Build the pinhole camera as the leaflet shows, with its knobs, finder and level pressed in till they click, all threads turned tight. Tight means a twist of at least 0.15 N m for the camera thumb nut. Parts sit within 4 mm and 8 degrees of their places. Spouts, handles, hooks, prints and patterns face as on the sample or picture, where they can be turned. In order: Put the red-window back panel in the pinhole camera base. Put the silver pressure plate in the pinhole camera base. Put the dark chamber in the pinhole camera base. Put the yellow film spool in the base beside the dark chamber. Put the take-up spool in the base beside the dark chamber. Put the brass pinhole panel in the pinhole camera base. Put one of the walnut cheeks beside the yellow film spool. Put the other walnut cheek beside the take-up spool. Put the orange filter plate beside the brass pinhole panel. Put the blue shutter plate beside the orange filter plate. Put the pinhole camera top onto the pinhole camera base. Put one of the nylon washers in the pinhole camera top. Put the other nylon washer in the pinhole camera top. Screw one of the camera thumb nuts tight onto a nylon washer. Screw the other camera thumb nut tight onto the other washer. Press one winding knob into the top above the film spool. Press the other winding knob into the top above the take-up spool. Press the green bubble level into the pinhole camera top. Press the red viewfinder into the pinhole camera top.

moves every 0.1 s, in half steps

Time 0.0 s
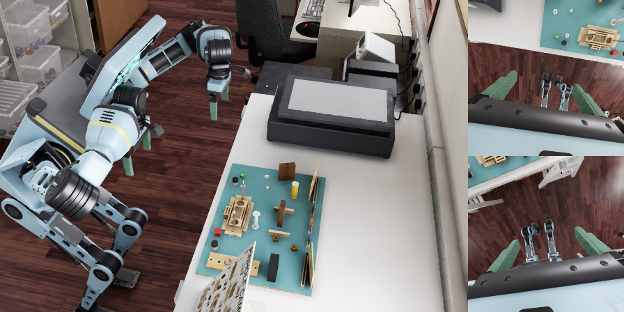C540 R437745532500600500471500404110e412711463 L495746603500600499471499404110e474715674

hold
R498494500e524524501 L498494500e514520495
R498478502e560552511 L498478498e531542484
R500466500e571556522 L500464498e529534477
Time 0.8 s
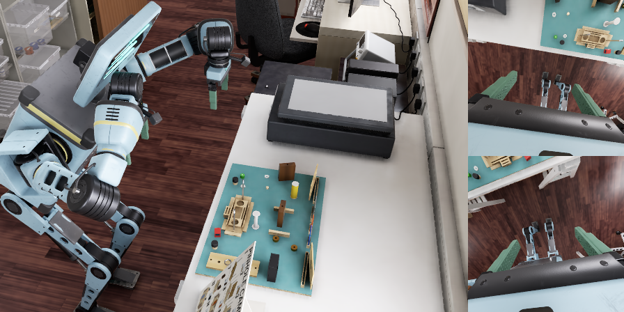C540 R436735532500600500471500404110e423716466 L495735603500600499472499404110e478716670

hold
R502500500
hold
hold
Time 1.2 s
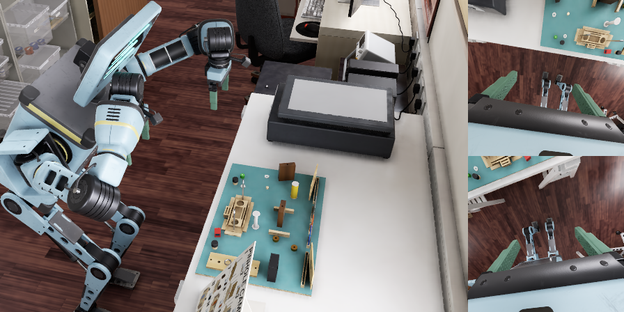C540 R437735532500600500471500404110e423716466 L495736603500600499472499404110e478716670

hold
B502497497
B505492493
B509487489
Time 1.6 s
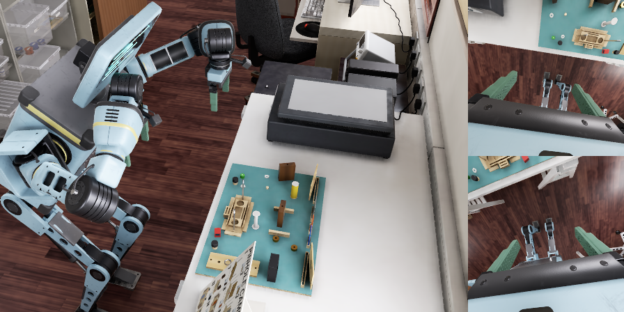C540 R437735529500600499470499405110e423716464 L496736599500600499470499405110e479716667

B512483486
B515479482
B517475479
B520471476
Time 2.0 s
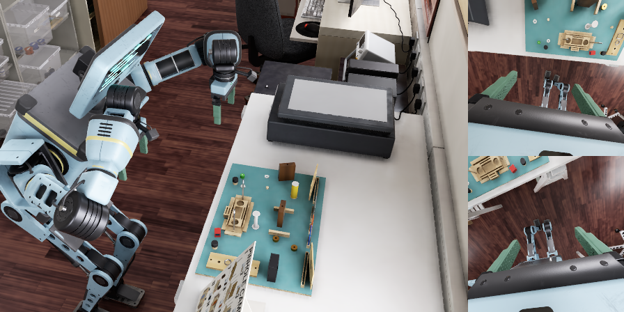C540 R437735514500600499465499406110e419716451 L500736580500600499465499406110e487716651

B522468474
B523465471
B524464469
B524463469
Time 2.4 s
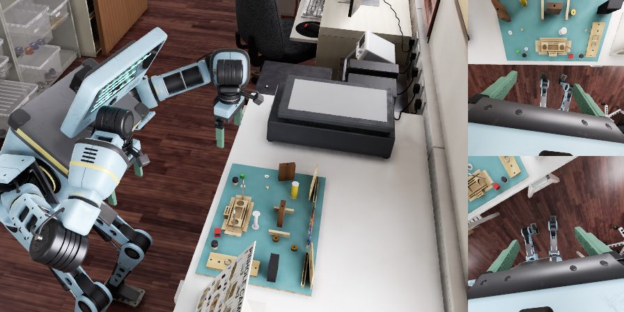C540 R435735490500600500456500410110e412716430 L504736550500600499457499410110e497716623

B525462469
B525462468
B525463468
B524464470
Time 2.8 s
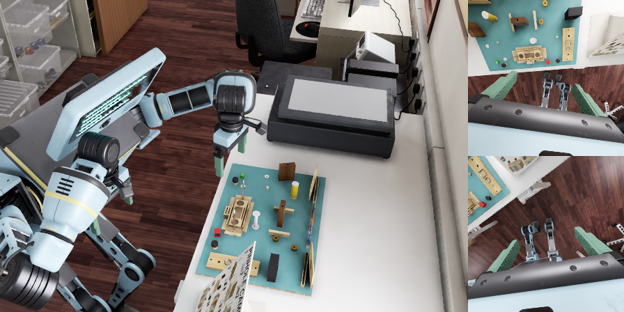C540 R431735465500600500448500415110e402716407 L505736518500600499448499415110e505716591

L500500502 B522466472
B521469474
B519472476
B517476479
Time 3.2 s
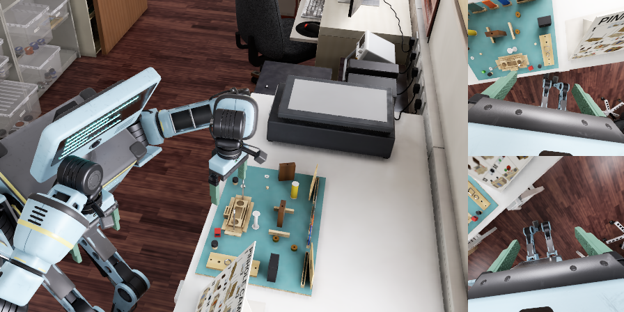C540 R425735445500600500441500419110e392716388 L504736492500600500442499419110e509716564

B514479482
B511484486
B508488490
B505493494
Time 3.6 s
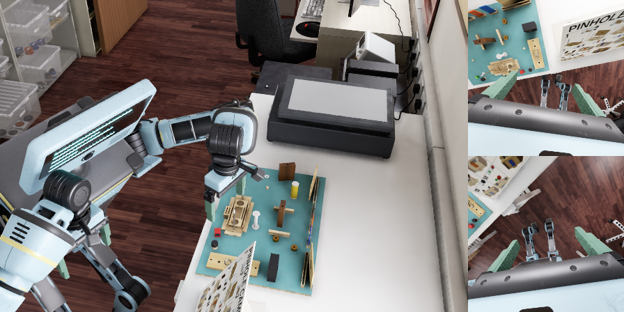C540 R422735435500600500438500421110e386716379 L502736479500600500439499421110e510716549

hold
hold
L502500504500498500460
L511500515500492500460e497490518
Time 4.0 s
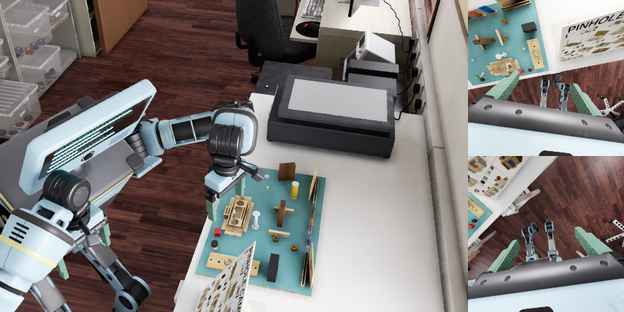C540 R422735435500600500438500421110e385716378 L502736480500600500439499420094e511716548

L521502525500486500460e496486538
L532508542500478500460e493484556
L541518554500470500460e495496564
L551526565500462500461e496514570
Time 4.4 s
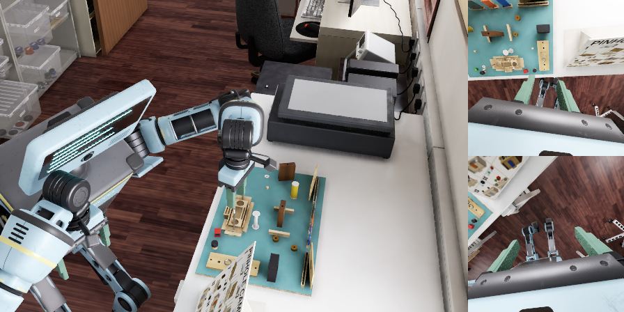C540 R422735435500600500438500421110e385716378 L510739490500600500456499410037e510714559

L557532569500460500500e496526574
L560536573500458500500e494530572
L560536575500456500500
L560538575500456500500
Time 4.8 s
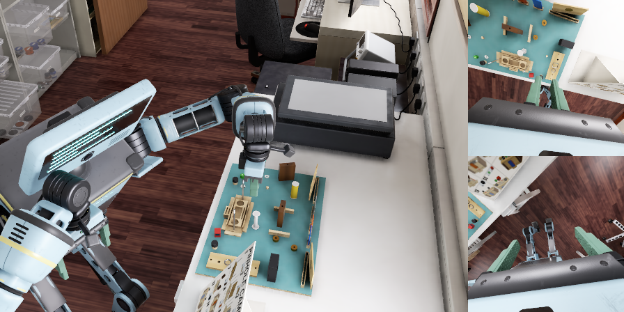C540 R422735435500600500438500421110e385716378 L523746506499600499487499401019e508720574

L560540573500458500500
L560540573500458500500
L558540575500458500500
L558540575500458498500
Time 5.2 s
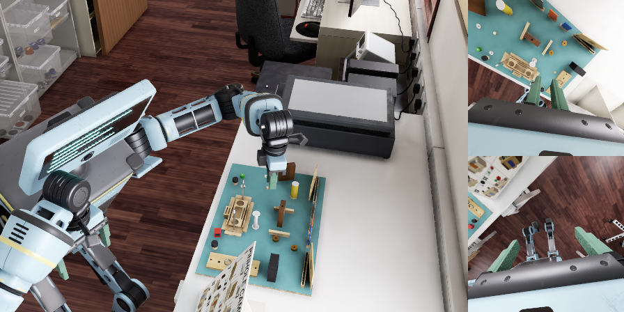C540 R422735435500600500438500421110e385716378 L536755522499600499519499402019e505727586

L560540575500458498500e480516543
L560542573500458500500
L558542573500458500500
L558544573500458500500
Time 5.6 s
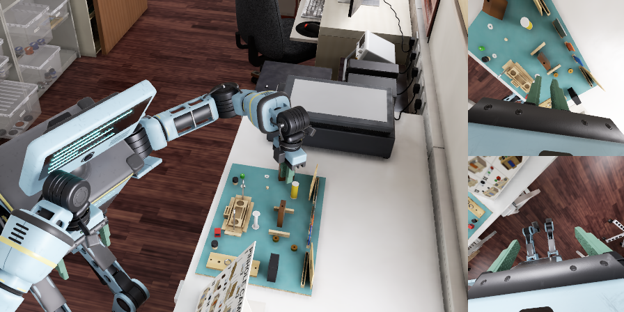C540 R422735435500600500438500421110e385716378 L549765538500600498549499413019e501731594

L558542573500458498500
L558542573500458498500
L558544573502458500500
L558546571502458500500
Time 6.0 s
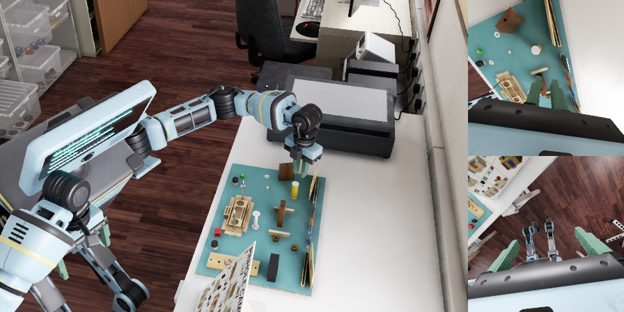C540 R422735435500600500438500421110e385716378 L562774554500600499574500433019e500735597

L555544569500460498500
L551540565500464498500
L545538556500468498500
L540534546500472498500
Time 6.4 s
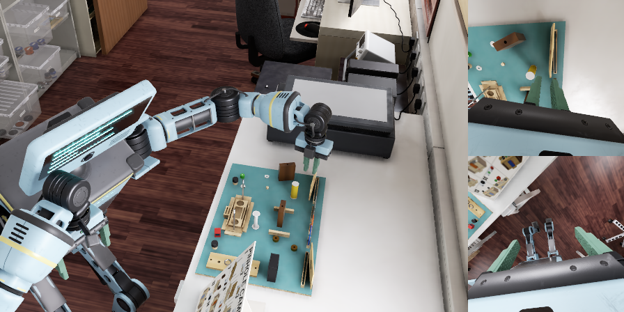C540 R422735435500600500438500421110e385716378 L572783568500600499589499455019e500737596

L534530540500478500500
L526524531500482500500
L519522523500486498500
L513516515500492498500
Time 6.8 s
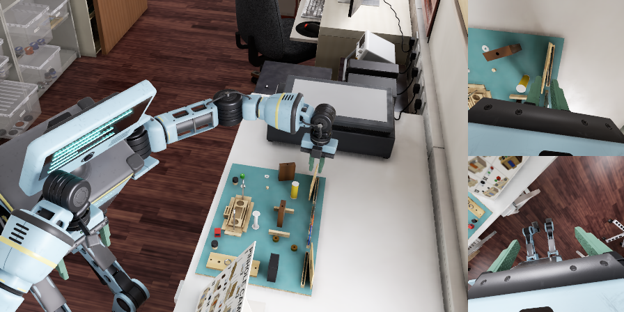C540 R422735435500600500438500421110e385716378 L578789574501600498594499467019e502738593

L506512508502496500500
L502506502
hold
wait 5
L500500498
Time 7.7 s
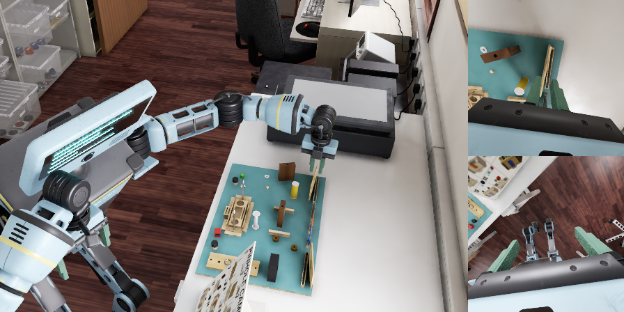C540 R422735435500600500438500421110e385716378 L578790575501600499595499467019e503739593

hold
hold
hold
L500514504500496500500
L498528506500494500500
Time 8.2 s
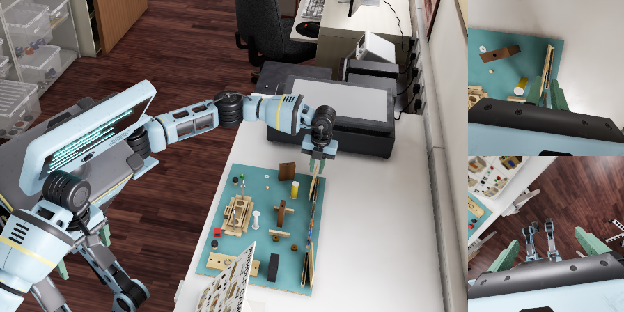C540 R422735435500600500438500421110e385716378 L578791575501600499595499469019e503739593

L498534506
L498532502
L500526500
L500518500
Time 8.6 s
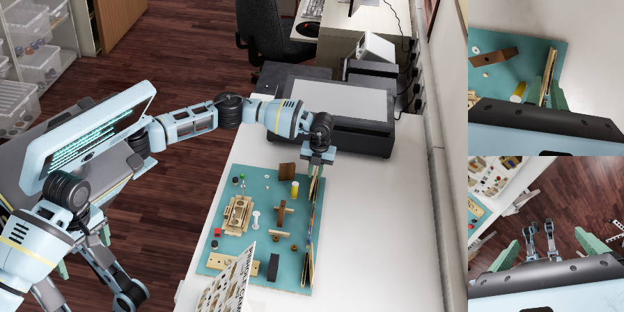C540 R422735435500600500438500421110e385716378 L578797575501600499595499470019e502741593

hold
L500502500
L500500500500500500481
hold
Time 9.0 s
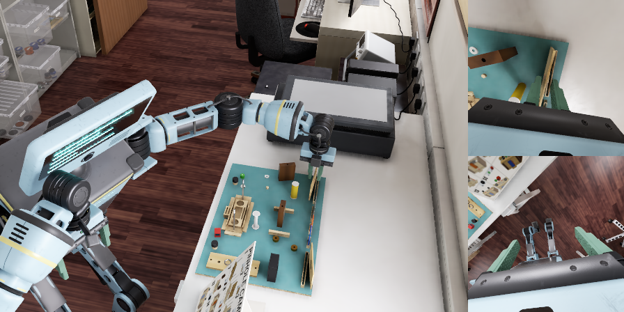C540 R422735435500600500438500421110e385716378 L578798575501600499595499470017e502741593

hold
hold
hold
hold
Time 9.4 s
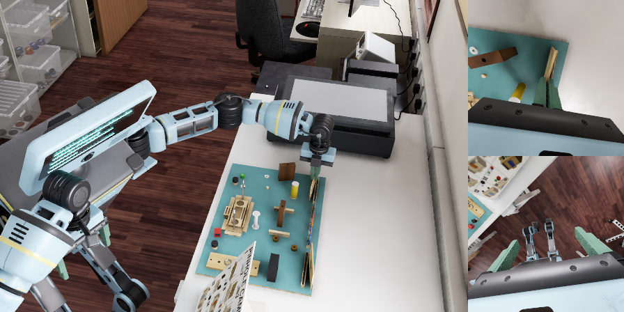C540 R422735435500600500438500421110e385716378 L578798575501600499595499470003e502741593

L500488500
L500472500
L498454498
L494442496e500478504
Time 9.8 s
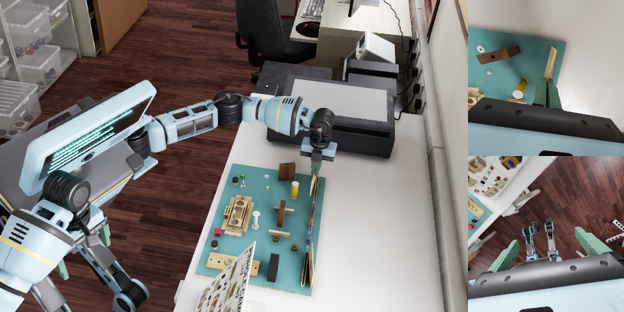C540 R422735435500600500438500421110e385716378 L577791575501600499595499470003e502740594

L477434487500498502500
L459432478
L442442467500498502500
L428454460500496502500
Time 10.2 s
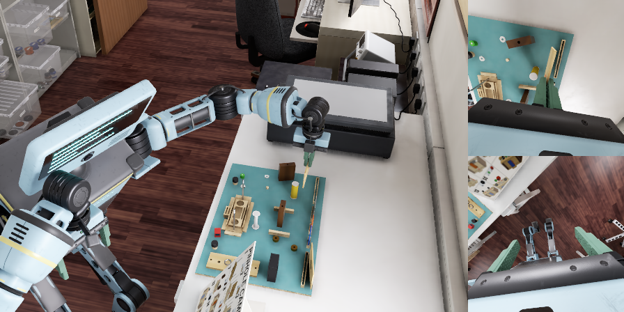C540 R422735435500600500438500421110e385716378 L567778569500600499596500472003e499736599

L418466454
L414478452500496502500
L412488449500496502500
L412498449500496502500
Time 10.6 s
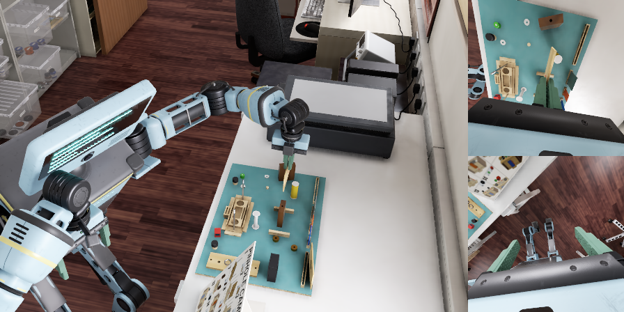C540 R422735435500600500438500421110e385716378 L549773559500600500597500474003e493737606

L412506449
L412514449498496504500
L416524452
L420532456500496504500
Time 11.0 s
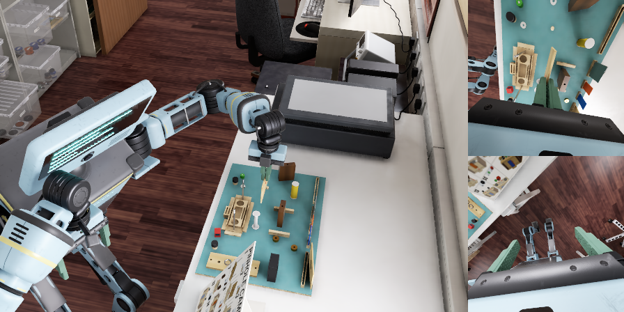C540 R422735435500600500438500421110e385716378 L531777549499600500597501477003e489739610

L432538460
L444542467
L457544476
L471542484498498502500
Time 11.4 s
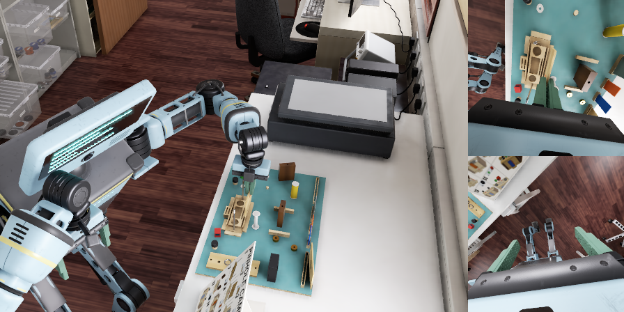C540 R422735435500600500438500421110e385716378 L520786542498600500597502478003e488740611

L484540491
L492534496
L496522498
L500514500
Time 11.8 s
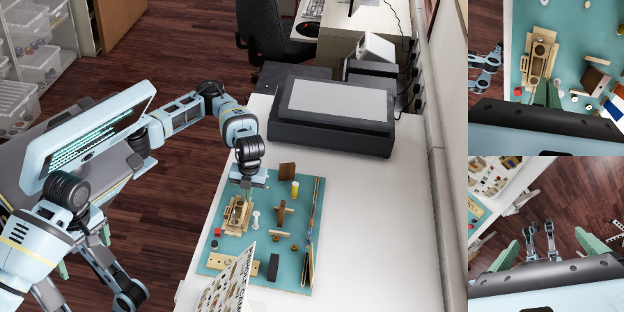C540 R422735435500600500438500421110e385716378 L518792541498600500598502479003e487740612

hold
L500502500
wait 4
L500502502
L500506504502500498500
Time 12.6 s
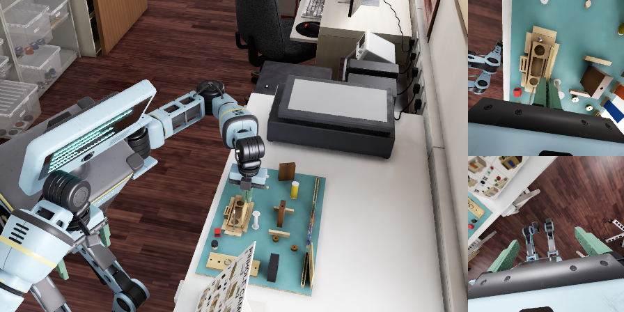C540 R422735435500600500438500421110e385716378 L518793542498600500598502479003e487741612

L500508502
L500508500500500500500
L500508500
L500510500
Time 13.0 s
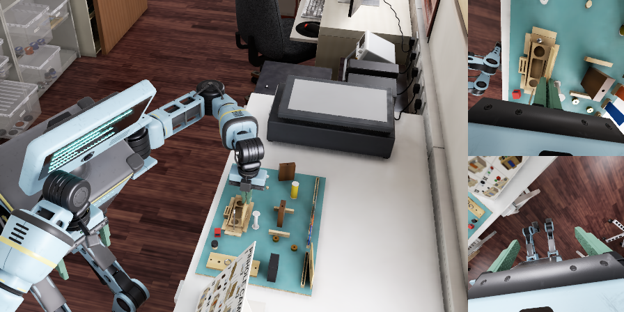C540 R422735435500600500438500421110e385716378 L518795542498600500598502479003e487741612

L500510500
L500508500
L500508500
L500506500
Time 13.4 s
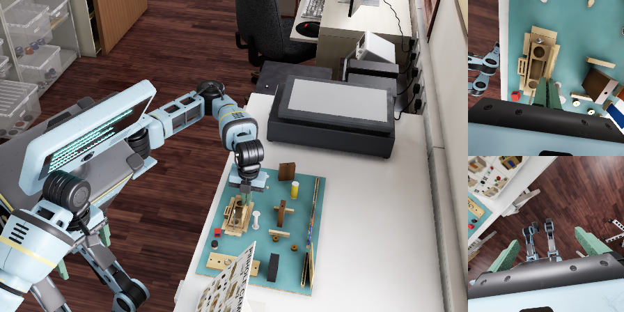C540 R422735435500600500438500421110e385716378 L518797542498600500598502479003e487741612

hold
hold
L500502500500500500510
hold
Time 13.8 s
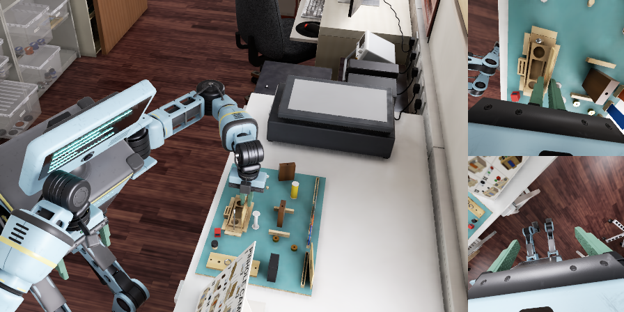C540 R422735435500600500438500421110e385716378 L518797542498600500598502479013e487741612

hold
hold
L504492500500502500540
L508476500500506500540
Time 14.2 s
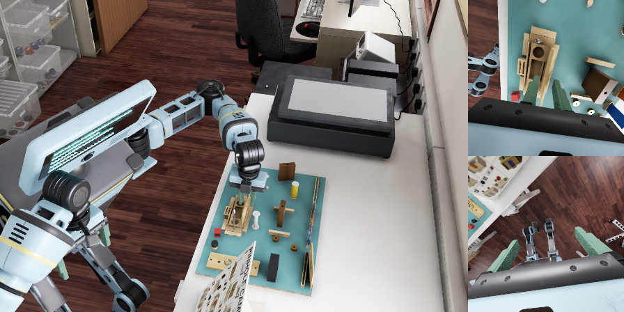C540 R422735435500600500438500421110e385716378 L519796542498600500597502477034e487741612

L524468501500520500540
L544470502498536500529
L564476501498552500500
L582480502498566500500
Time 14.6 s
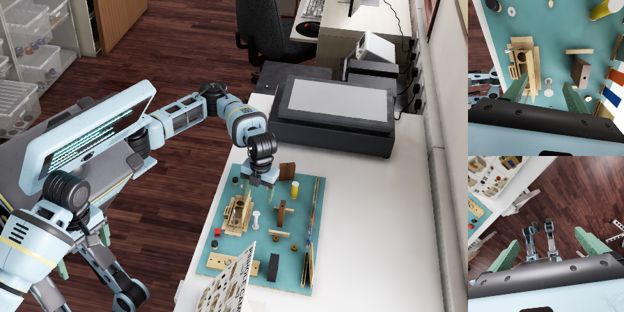C540 R422735435500600500438500421110e385716378 L529790542498600499586501449070e490740609

L590484503500574500500
L594488505498578500500
L596492505498578500500
L594494505498576500500e536490454
